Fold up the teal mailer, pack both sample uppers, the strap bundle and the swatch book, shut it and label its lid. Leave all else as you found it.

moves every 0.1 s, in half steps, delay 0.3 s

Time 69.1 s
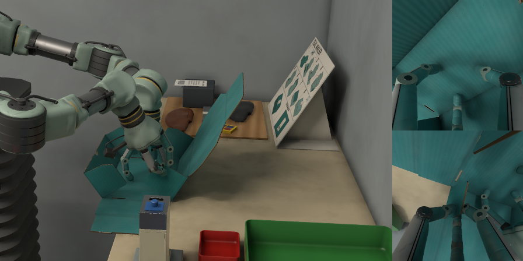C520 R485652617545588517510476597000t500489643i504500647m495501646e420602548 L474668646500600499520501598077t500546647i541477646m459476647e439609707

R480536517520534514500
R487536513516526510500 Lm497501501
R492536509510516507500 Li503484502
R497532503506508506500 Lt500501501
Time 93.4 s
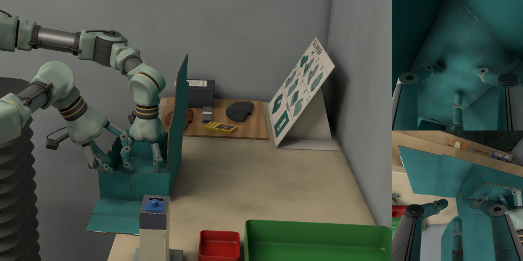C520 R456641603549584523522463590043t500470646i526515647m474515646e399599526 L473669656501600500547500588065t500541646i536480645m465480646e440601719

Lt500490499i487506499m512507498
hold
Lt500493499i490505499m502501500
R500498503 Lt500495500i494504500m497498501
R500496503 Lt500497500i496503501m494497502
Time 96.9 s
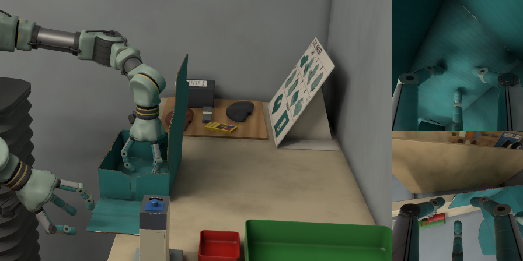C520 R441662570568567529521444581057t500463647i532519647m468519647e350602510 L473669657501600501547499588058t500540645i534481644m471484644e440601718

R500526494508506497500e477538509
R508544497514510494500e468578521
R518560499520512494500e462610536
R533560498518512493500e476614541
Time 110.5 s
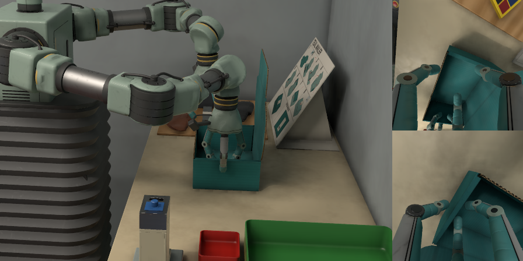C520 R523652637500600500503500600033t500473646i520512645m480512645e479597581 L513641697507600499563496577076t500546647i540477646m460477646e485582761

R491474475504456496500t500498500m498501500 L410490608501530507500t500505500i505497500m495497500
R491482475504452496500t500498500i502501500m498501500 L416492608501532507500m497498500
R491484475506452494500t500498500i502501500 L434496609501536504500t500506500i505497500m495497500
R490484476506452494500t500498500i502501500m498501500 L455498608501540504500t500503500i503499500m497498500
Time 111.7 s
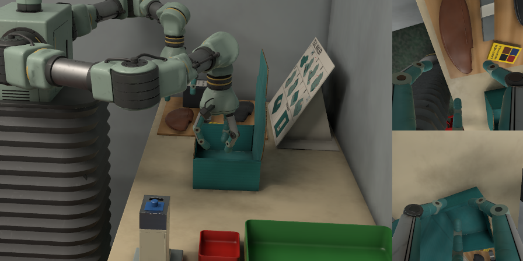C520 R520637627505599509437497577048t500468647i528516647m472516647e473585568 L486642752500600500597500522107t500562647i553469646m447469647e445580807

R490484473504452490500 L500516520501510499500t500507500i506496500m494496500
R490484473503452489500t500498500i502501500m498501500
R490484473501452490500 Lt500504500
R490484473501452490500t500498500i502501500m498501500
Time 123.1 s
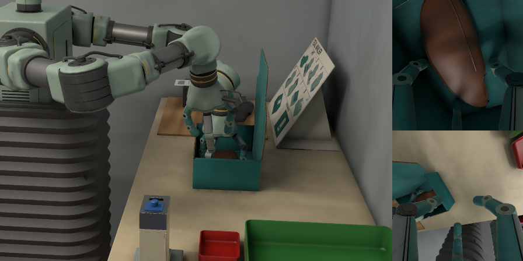C520 R514625607514595527414526456069t500457647i537521647m463521647e452579546 L521669667500600500599500511130t500573647i563463647m437462646e491596730

Lt500498500i492503502
Lt500493501i490504503m507503502
Lt500486502i483508505m515508504
Lt500480502i474514504m525514503
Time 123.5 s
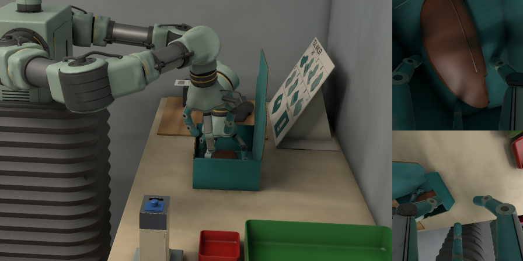C520 R514625607514595527414526456069t500457647i537521647m463521647e452579546 L521669667500600500599500511135t500573646i569462645m435463646e491596731

Lt500482501i475514503m524514502
Li481511502m517510501
Lt500497500i494504501m503504500
L500496503t500505499i506498498m491498498
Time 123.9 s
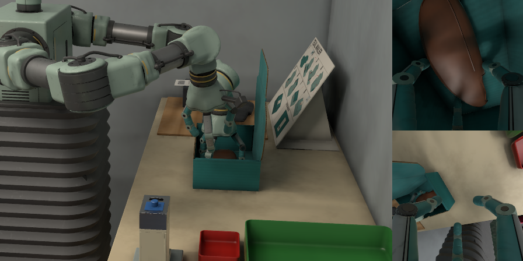C520 R513625607514595527414526456069t500457647i537521647m463521647e452579546 L521668667500600500599500511107t500560648i556468649m447469649e491596731

L500478503t500508499i509496498m488495498
L500446503t500503499i504498499m496498499
L499410501t500500501i498501501m504501501
L496388504t500506500i504497500m498498500
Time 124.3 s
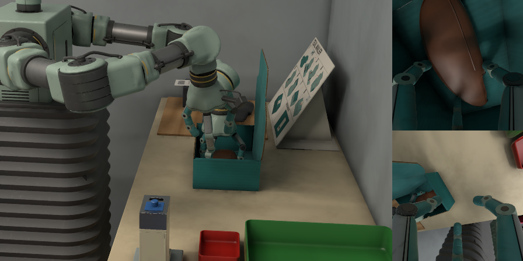C520 R514625607514595527414526456069t500457647i537521647m463521647e452579546 L521668667500600500599500511110t500562648i556467649m446469648e491596731

L494386511t500508499i505497499m495497499
L496402535500502500500t500507499i504498499m493496499
L497430568i501499499
L498456599501504501500i500500499m498499499
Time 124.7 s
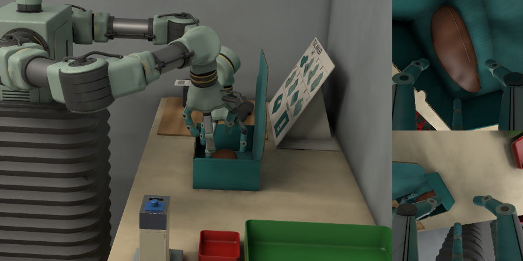C520 R514625607514595527414526456069t500457647i537521647m463521647e452579546 L521654668500600500599500511120t500568648i561465648m442466648e491588732

L495474622501506501500m499500499
L495484633
L495488636500506500500i501500500
L495488636500506500500
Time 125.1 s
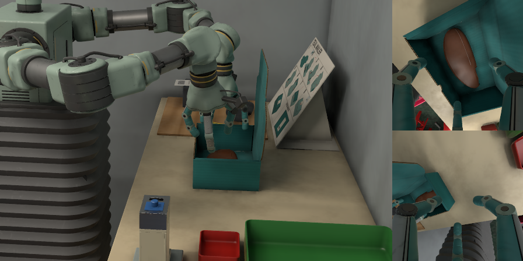C520 R514625607514595527414526456069t500457647i537521647m463521647e452579546 L521643679500600500600500510129t500573647i563463647m437463647e490579741

L495488636500506500500
L495488636500506500500
L495488636500506500500i499500500
L501492636501506501500t500499500i499501500m501500500
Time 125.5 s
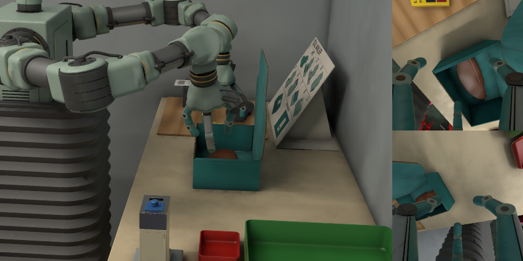C520 R514625607514595527414526456069t500457647i537521647m463521647e451579546 L520641701500600500600500506130t500573647i564463647m437464647e485577760

L508494634501506501500
L520496633500506500500
L529500630500508500500
R497498500 L539502629500508500500
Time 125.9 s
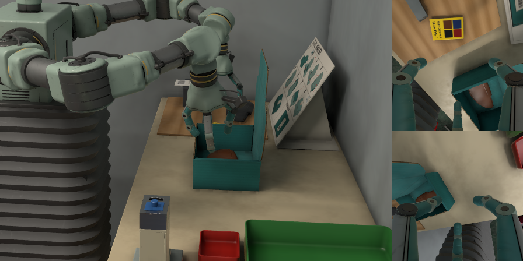C520 R514625607514595527414526456069t500457647i537521647m463521647e451579546 L520640724500600500600500503129t500573647i563464647m437464647e476575777

L540502627
L542502629501506499500
L542502629501506499500
L540504627501508499500
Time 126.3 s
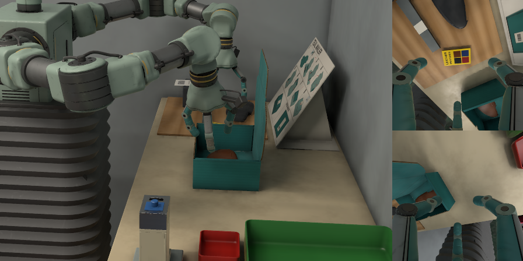C520 R514625607514595527414526456069t500457647i537521647m463521647e451579546 L525640746500600499600500498128t500572647i563464647m438464647e468575787

L542510626501508499500
L539522623
L539536617501506499500
L533542603501506499500
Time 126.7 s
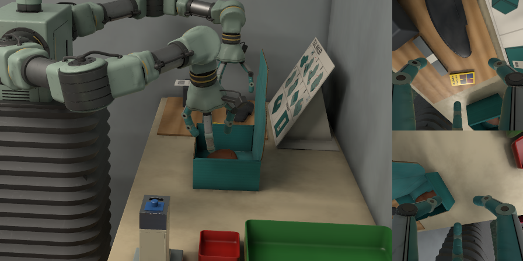C520 R514625607514595527414525456069t500457647i537521647m463521647e451579546 L532641767500600499600500495128t500572647i563464647m438464647e465576791

L524540583
L514528557501504499500
L507514530
hold
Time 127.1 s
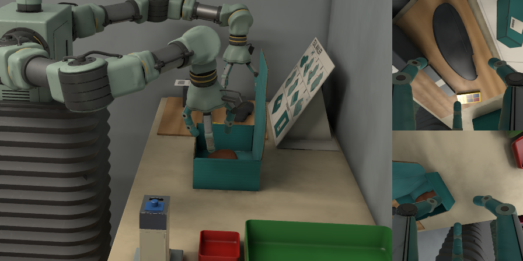C520 R514625607514595527414525456069t500457647i537521647m463521647e451579546 L538647786500600499600500491128t500572647i563464647m438464647e467580789

hold
hold
hold
hold
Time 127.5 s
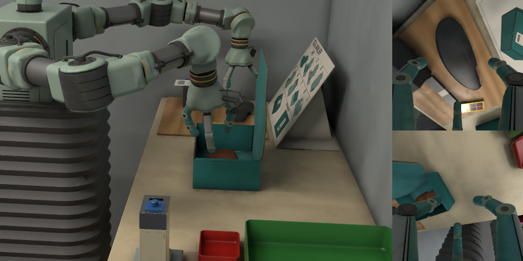C520 R514625607514595527414525456069t500457647i537521647m463521647e451579546 L540650792500600500599500490128t500572647i563464647m438464647e469583787

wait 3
L497508506500506500500
L499520513500510500500
L499542518500516500500
L500558520500516500500t500501500i500499500m499500500
L499566516500512500500
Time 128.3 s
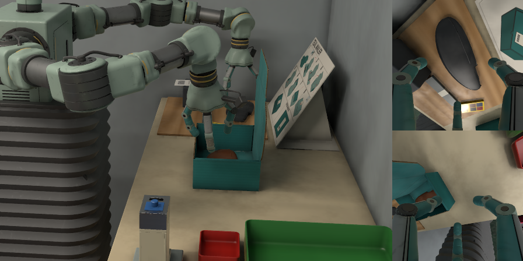C520 R514625607514595527414525456069t500457647i537521647m463521647e451579546 L540650792500600500599500489128t500572647i563464647m438464647e469583787

L499566507
L496556501
L496542499
L496528499
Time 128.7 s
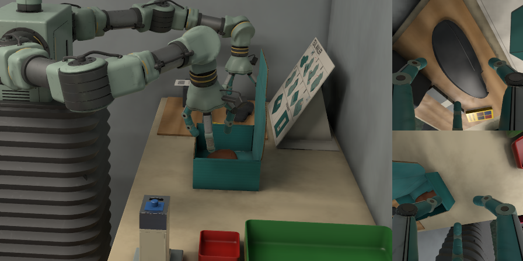C520 R514625607514595527414525456069t500457647i537521647m463521647e451579546 L540659795500600500598500481129t500573647i563464647m437463647e471588785

L497516497
Li500501500
Lt500495500i497503500m504502500
Li496503500m505503500
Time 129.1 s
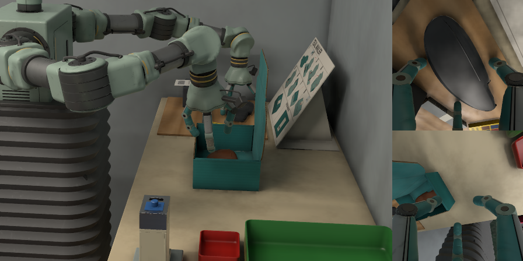C520 R514625607514595527414525456069t500457647i537521647m463521647e451579546 L540667796500600500598500480130t500573647i563463647m437463647e472593784

Li495504500
Lt500495500i494504501m506504501
Li493505501m507505501
Li493505501
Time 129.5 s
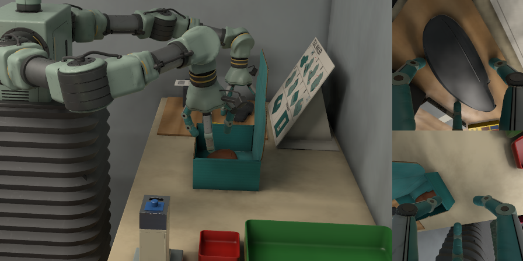C520 R513625607514595527414526456069t500457647i537521647m463521647e451579546 L540668795500600500598500480130t500572646i564463646m438463646e472594783

Lt500502500i492504501
Li492504501m507504501
Li492504501m507504501
Li492504501
Li492504501m508504501
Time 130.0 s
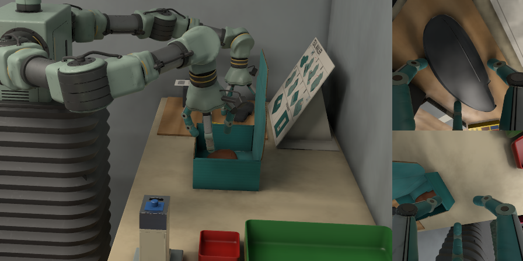C520 R513625607514595527414526456069t500457647i537521647m463521647e452579546 L540668795500600500598500480123t500571646i560465645m440466645e472594783

L497508500i492505501
Li492505502
Li492505502m508504502
hold
hold
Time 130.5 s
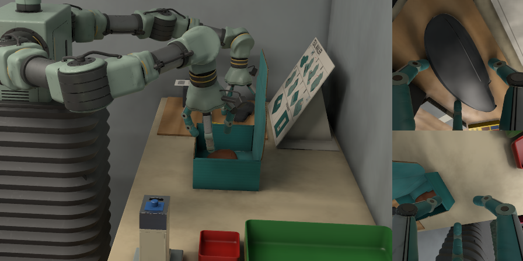C520 R513625607514595527414526456069t500457647i537521647m463521647e452579546 L540668795500600500598500480121t500572646i558467645m442467645e472594783

Li493504501m507504501
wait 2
Lt500492502i491505502m508505502
Lt500482502i479512501m520511501
Lt500473501i468518498m531518498
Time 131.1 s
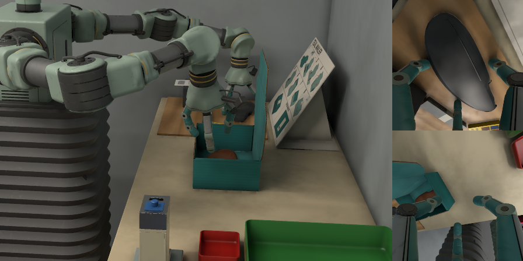C520 R513625607514595527414526456069t500457647i537521647m463521647e452579546 L540668795499600500598501480119t500572646i557468645m443467646e473594783

Lt500473499i467519496m533519496
Lt500478499i476515496m524515496
Lt500478499i475516496m525516496
L494506500
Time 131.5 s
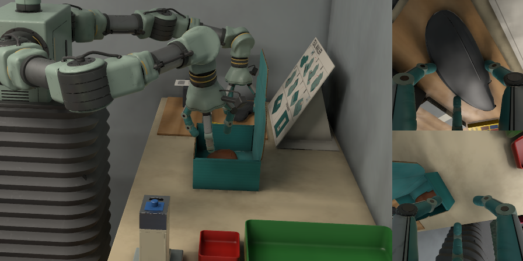C520 R513625607514595527414526456069t500457647i537521647m463521647e452579546 L541667795500600500598500480097t500563647i546472646m454472646e473594783

L494498500
L496480501
L496462501
L496436501
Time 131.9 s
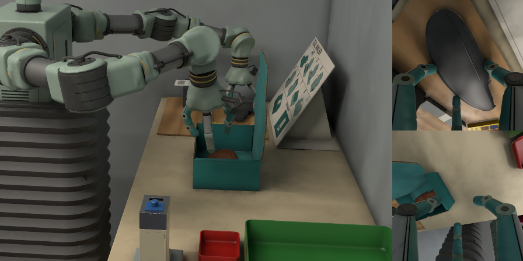C520 R513625607514595527414526456069t500457647i537521647m463521647e452579546 L541667795499600500598501480095t500563647i543472647m456471646e473594782

L494422500
L494428497
L496442496
L497466497
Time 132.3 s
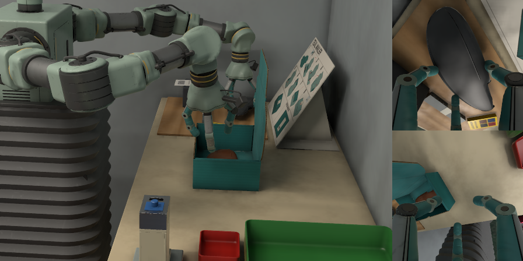C520 R514625607514595527414525456069t500457647i537521647m463521647e451579546 L541661796500600500598500480092t500563647i539472647m459470647e472590784

hold
hold
hold
L489482483
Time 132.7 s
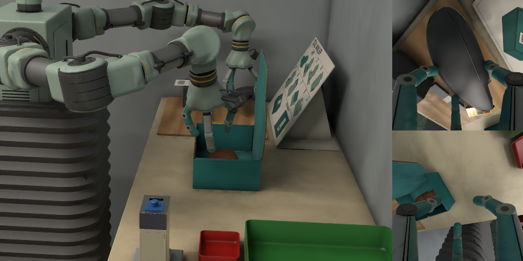C520 R514625607514595527414526456069t500457647i537521647m463521647e451579546 L540653795500600500598500480092t500563647i539472647m459470647e471585786

L480468466500498500500
L469450438500496500500
L461442417500492500500
L454450396500492500500
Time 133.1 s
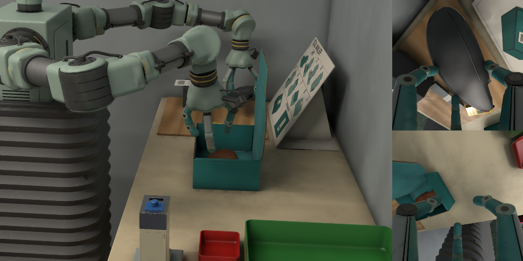C520 R514625607514595527414525456069t500457647i537521647m463521647e451579546 L540652794500600500598500480092t500563647i539472647m459470647e470584786

L454464384500492500500
L454480376500492500500
L454488373499490501500
L456492372499490501500
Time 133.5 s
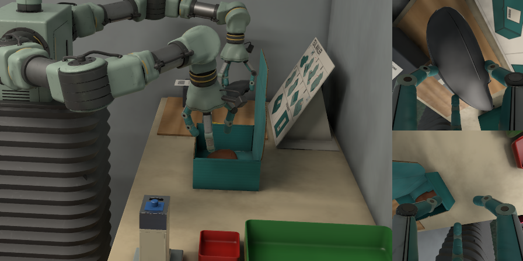C520 R513625607514595527414525456069t500457647i537521647m463521647e451579546 L534644781500600500599500484092t500563647i539472647m459470647e465578791

L454492370499490501500
L454492370499492501500
L454492370500492500500
L456494372500492500500
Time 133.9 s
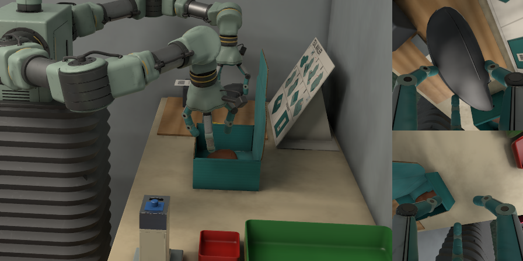C520 R514625607514595527414525456069t500457647i537521647m463521647e451579546 L528642759500600500599500489092t500563647i539472647m459470647e464576792

L456494372499492499500
L464496371497492500500
L473496371499492501500
L488498370499492501500
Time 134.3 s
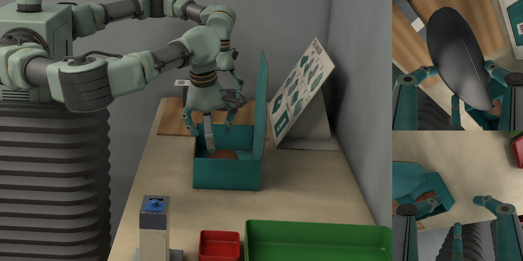C520 R514625607514595527414525456069t500457647i537521647m463521647e451579546 L521641738500600501600500494092t500563647i539472647m459470647e469576787

L499500367500492500500
L509502366500492500500
L512502366500492500500
L514502367499494499500
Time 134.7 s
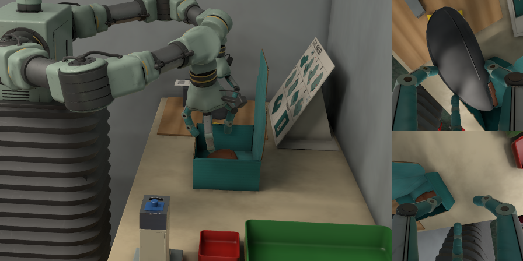C520 R514625607514595527414525456069t500457647i537521647m463521647e451579546 L517641716500600500600500499092t500563647i539472647m459470647e477576776

L512502368499494499500
L511506373499494499500
L511512381499494499500
L509534408499494499500
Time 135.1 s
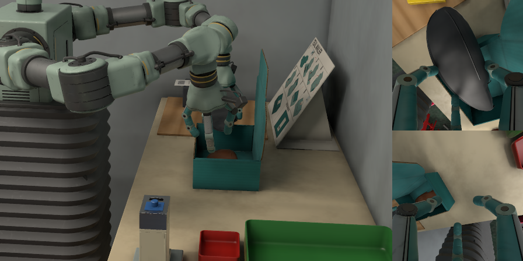C520 R514625607514595527414525456069t500457647i537521647m463521647e451579546 L520642693500600501600500503092t500563647i539472647m459470647e486577757

L507560439
L506584472
L504592490
L503586500
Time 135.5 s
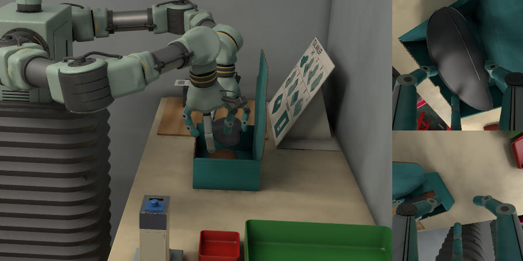C520 R514625607514595527414526456069t500457647i537521647m463521647e451579546 L522645674500600500600500506092t500563647i539472647m459470647e491579738

L499570501
L499548501
L499530501t500478500i481515496m521516496
L499514501t500485501i491509499m511510499
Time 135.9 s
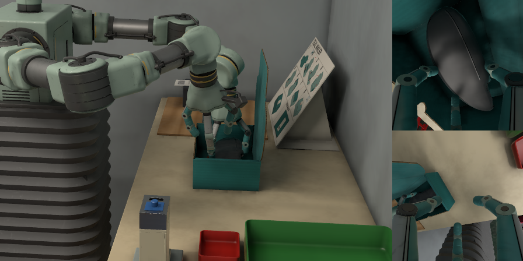C520 R514625607514595527414525456069t500457647i537521647m463521647e451579546 L523660672500600500600500507092t500563647i539472647m459470647e491589734

Lt500499502i509499502m493500502
Lt500509500i522491500m479495500
Lt500511499i525490499m475494499
Li520492497
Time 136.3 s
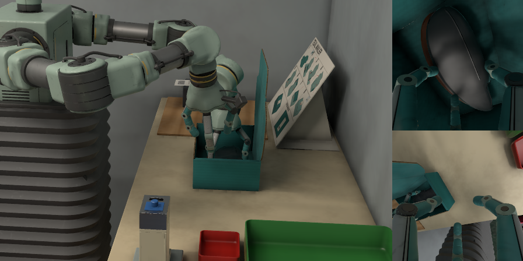C520 R513625607514595527414526456069t500457647i537521647m463521647e451579546 L524665671500600500600500507091t500563647i539472647m460469647e491593733

Lt500504499i509498498m493497498
Li502500500m499499500
Lt500499500
hold
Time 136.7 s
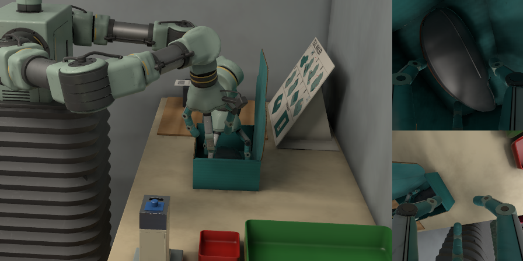C520 R514625607514595527414525456069t500457647i537521647m463521647e451579546 L524666671500600500600500507130t500574646i563463647m437464647e491594733

hold
hold
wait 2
L497498506
hold
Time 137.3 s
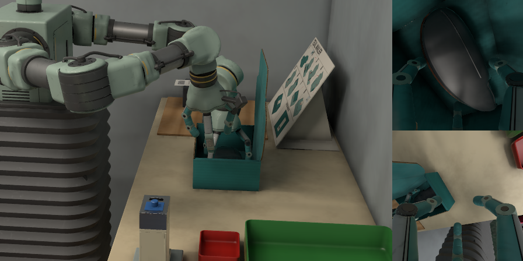C520 R514625607514595527414526456069t500457647i537521647m463521647e451579546 L524666671500600500600500507130t500573646i563463647m437463647e491594733

hold
hold
L497496503
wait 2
L499478501
L499454501t500502500i501499500m498499500
L499420501
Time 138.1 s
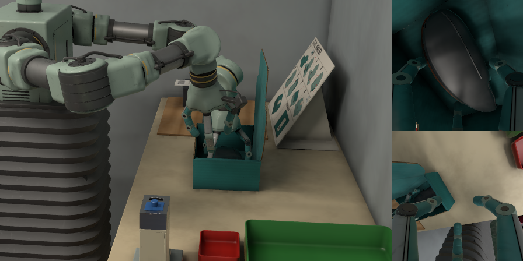C520 R514625607514595527414526456069t500457647i537521647m463521647e451579546 L523666672500600500600500507130t500573646i563463647m437463647e491594734

L496398504
L493394518
L489404540t500498500
L483432574500502500500t500494501i495503501m505503501
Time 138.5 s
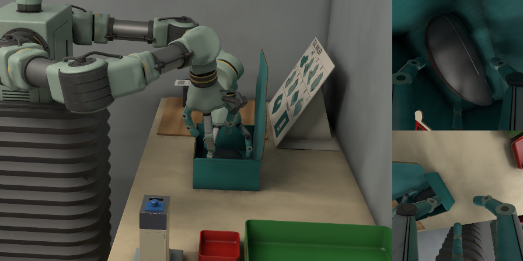C520 R514625607514595527414525456069t500457647i537521647m463521647e451579546 L524660672500600500600500507133t500575646i564463647m435462647e491590734

L478458605t500496500i498502500m503502500
L474478626t500499500i500501500m501501500
L471486634500504503500t500494501i493505502m508505502
L470488636t500499500i498501499m502501499
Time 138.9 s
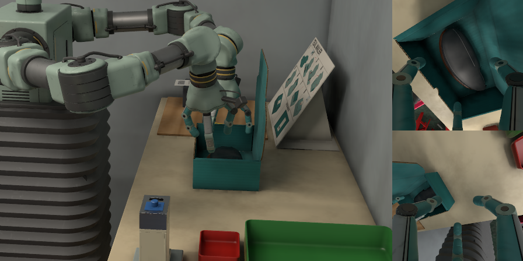C520 R514625607514595527414526456069t500457647i537521647m463521647e451579546 L522644677501600500600499507131t500573646i564463647m436463647e490579740

L468488634501504501500t500498500i498501499m502501499
L468488634500504500500t500499500i499500499m501500499
L470488636t500497500i497501500m503502500
L474490637500504500500t500497500i496502500m504502500
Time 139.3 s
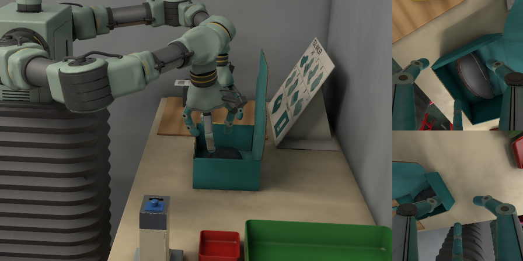C520 R514625607514595527414526456069t500457647i537521647m463521647e451579546 L518641698500600500600500505118t500568647i558467648m442466648e485577761

L478492636t500496500m504502500
L486496636501504501500i497502500m504502500
L495500636501504501500t500494500i496502500m504502500
L499504637501504501500m504503500
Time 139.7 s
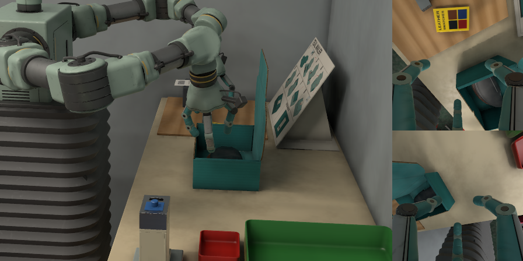C520 R514625607514595527414526456069t500457647i537521647m463521647e451579546 L513640721500600499600500503114t500566647i557467647m444467647e474576780

L502504637500504500500t500494500i496502500m504503500
L502508637500504500500t500494500i496502500m504503500
L503516633500504500500i496502500m504502500
L503532627501504499500t500494500i496502500m504502500
